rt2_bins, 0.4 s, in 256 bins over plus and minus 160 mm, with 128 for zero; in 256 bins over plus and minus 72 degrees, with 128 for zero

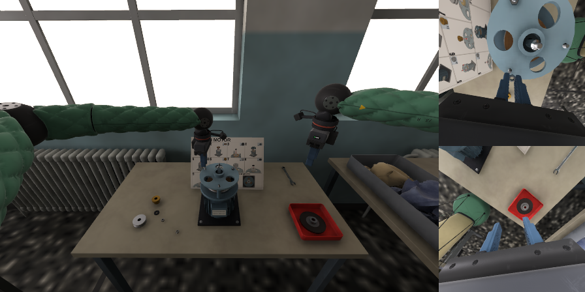R 635 -330 371, 0 0 -100, 77 -64 0, 46. L 755 66 265, -1 1 -100, -99 16 1, 12. Base. Head 0 30. Camera 155 -4 708, 86 0 -51, 0 -100 0

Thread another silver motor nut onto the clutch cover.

0 127 129 129 128 128 128 148 131 125 124 128 128 136 255 128 128 128 128 128
